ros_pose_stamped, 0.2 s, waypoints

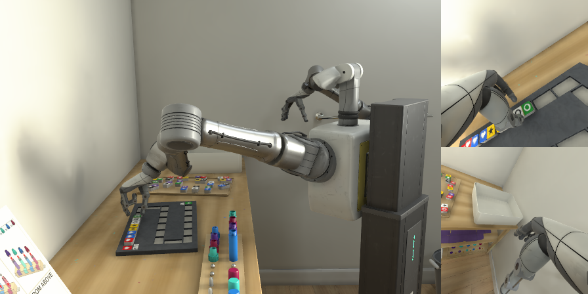R 547 -424 1061, 0 0 -100, 100 0 0, 104, tips 9 -10 133, 25 112 135, 7 113 135, -11 113 131. L 571 490 848, 0 0 -100, -67 -74 0, 18, tips 15 -26 135, 17 -74 136, 7 -47 71, -11 -46 62. Base. Camera -593 1269 1349, 68 -70 -20, -72 -69 -2
right_pose: {position: {x: 0.5473, y: -0.4237, z: 1.0607}, orientation: {x: -0.707, y: -0.707, z: 0.000, w: 0.001}}
right_gripper: {position: 0.1037}
right_thumb: {thumb_x: 0.0088, thumb_y: -0.0100, thumb_z: 0.1331}
right_index: {index_x: 0.0249, index_y: 0.1122, index_z: 0.1349}
right_middle: {middle_x: 0.0065, middle_y: 0.1127, middle_z: 0.1353}
right_ring: {ring_x: -0.0114, ring_y: 0.1131, ring_z: 0.1313}
left_pose: {position: {x: 0.5709, y: 0.4902, z: 0.8479}, orientation: {x: 0.933, y: -0.359, z: 0.000, w: 0.002}}
left_gripper: {position: 0.0182}
left_thumb: {thumb_x: 0.0145, thumb_y: -0.0262, thumb_z: 0.1345}
left_index: {index_x: 0.0169, index_y: -0.0739, index_z: 0.1358}
left_middle: {middle_x: 0.0070, middle_y: -0.0473, middle_z: 0.0705}
left_ring: {ring_x: -0.0109, ring_y: -0.0461, ring_z: 0.0622}
base: {forward: 0.0000, left: 0.0000, turn_left: 0.000}

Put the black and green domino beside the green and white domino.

right_pose: {position: {x: 0.5471, y: -0.4237, z: 1.0609}, orientation: {x: -0.707, y: -0.707, z: 0.000, w: 0.001}}
left_pose: {position: {x: 0.5749, y: 0.5281, z: 0.8610}, orientation: {x: 0.889, y: -0.458, z: 0.001, w: -0.001}}
left_gripper: {position: 0.0200}
left_thumb: {thumb_x: 0.0141, thumb_y: -0.0250, thumb_z: 0.1345}
left_index: {index_x: 0.0169, index_y: -0.0756, index_z: 0.1358}
left_middle: {middle_x: 0.0070, middle_y: -0.0474, middle_z: 0.0770}
left_ring: {ring_x: -0.0109, ring_y: -0.0439, ring_z: 0.0689}
